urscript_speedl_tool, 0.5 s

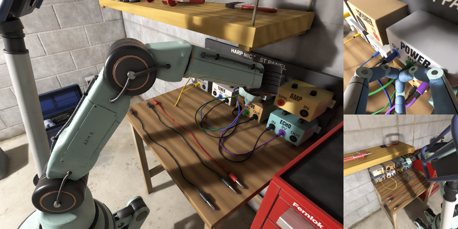R 278 386 651, 18 58 79, 78 41 -48, 2, tips 0 -10 134, 4 3 129, -12 6 134. Base. Camera 535, -3 60 80, 100 6 0

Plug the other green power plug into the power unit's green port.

speedl(in_tool([0.010, 0.006, 0.007, 0.00, 0.00, 0.00]), a=5)
rq_move(255)
set_thumb([0.000, 0.000, 0.000])
set_index([0.000, 0.000, 0.000])
set_middle([0.000, 0.000, 0.000])
set_base([0.000, 0.000, 0.000])
